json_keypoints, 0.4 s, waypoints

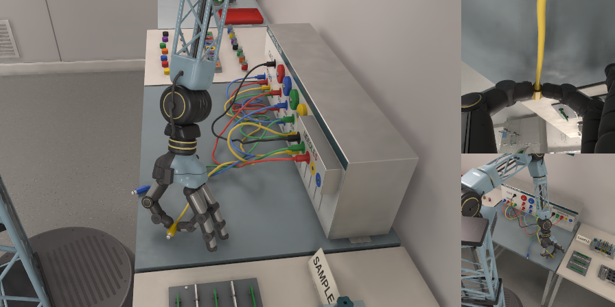R 276 -464 879, -30 -30 -91, 63 -78 5, 9, tips 0 -18 157, 30 105 172, 0 14 160, -30 98 175. Camera 35 -1026 1566, 44 65 -62, 84 -54 3
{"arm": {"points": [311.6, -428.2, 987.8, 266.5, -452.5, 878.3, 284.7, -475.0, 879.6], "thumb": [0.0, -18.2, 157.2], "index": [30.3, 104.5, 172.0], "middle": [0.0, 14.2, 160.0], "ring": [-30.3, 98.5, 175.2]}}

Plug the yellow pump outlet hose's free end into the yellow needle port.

{"arm": {"points": [299.1, -434.9, 1064.5, 261.6, -461.1, 953.1, 275.8, -475.1, 953.4], "thumb": [0.0, -6.7, 150.7], "index": [30.3, 96.6, 175.9], "middle": [0.0, -7.4, 146.6], "ring": [-30.3, 93.7, 176.9]}}
